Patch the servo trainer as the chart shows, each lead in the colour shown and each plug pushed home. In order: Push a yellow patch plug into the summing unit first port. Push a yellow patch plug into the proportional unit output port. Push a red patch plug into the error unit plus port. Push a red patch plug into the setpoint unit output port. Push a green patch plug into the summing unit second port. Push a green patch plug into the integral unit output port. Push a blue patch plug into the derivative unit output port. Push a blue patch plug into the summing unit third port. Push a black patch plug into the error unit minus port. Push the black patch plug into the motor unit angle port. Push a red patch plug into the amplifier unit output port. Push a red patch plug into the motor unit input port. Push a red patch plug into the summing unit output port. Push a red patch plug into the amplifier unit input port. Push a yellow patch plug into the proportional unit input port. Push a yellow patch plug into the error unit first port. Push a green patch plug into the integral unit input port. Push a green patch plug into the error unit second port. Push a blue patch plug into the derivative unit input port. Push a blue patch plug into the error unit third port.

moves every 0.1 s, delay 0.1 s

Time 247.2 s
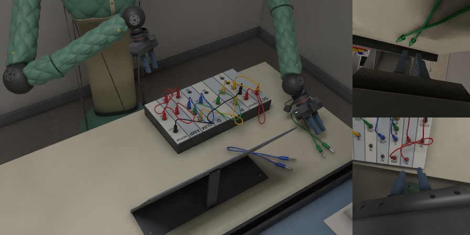C544 R478726556529593477439500421029e350723541 L646770511548557434581500558020e601677659

L510517486499506500500
L508517487500505500500
L506512490
L503507493
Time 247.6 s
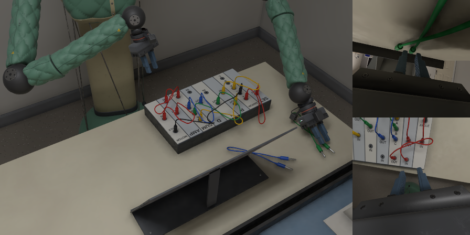C544 R478726556529593477439500421029e350723541 L650778505542557430586500552020e599681652

L501503497
hold
hold
L499498502500500500480
hold
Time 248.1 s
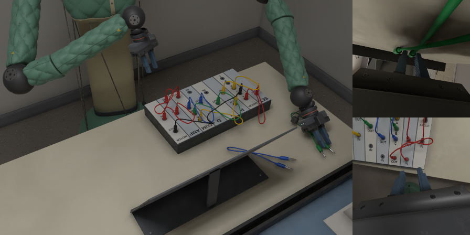C544 R478726556529593477439500421029e350723541 L651780503542557430586500552020e598683649

hold
hold
L498498501
hold
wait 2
